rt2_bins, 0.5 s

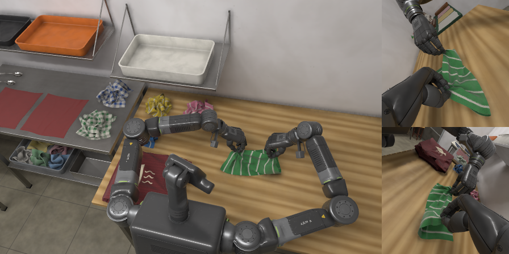R 501 -272 109, 0 4 -100, 4 100 4, 0, tips 15 47 122, 21 56 126, 4 52 124, -12 49 122, -28 50 109. L 516 -110 86, 1 -3 -100, -23 97 -3, 0, tips 16 -43 122, 21 -59 125, 4 -57 125, -12 -54 122, -27 -55 109. Base. Camera -302 -254 1293, 58 24 -78, 27 -96 -10

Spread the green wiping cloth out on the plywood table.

0 159 139 99 128 127 150 255 128 128 128 128 128 128 128 128 128 128 128 128 128 128 128 140 142 107 128 128 133 255 128 128 128 128 128 128 128 128 128 128 128 128 128 128 128 128 128 128
